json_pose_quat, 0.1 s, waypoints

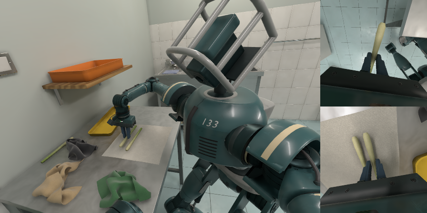R 308 -367 859, 5 -3 -100, 75 -66 5, 14. L 408 219 906, 0 0 -100, -76 -65 0, 15. Base. Camera 382 339 1330, -34 -84 -42, -90 42 -10
{"right": {"position": [0.308, -0.367, 0.859], "rotation": [0.022, 0.911, 0.412, 0.017], "gripper": 0.014}, "left": {"position": [0.408, 0.219, 0.906], "rotation": [0.000, -0.908, 0.420, -0.001], "gripper": 0.015}, "base": [0.000, 0.000, 0.000]}

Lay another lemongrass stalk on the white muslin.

{"right": {"position": [0.308, -0.366, 0.841], "rotation": [0.009, 0.909, 0.416, 0.007], "gripper": 0.009}, "left": {"rotation": [0.000, -0.908, 0.419, -0.001], "gripper": 0.010}}
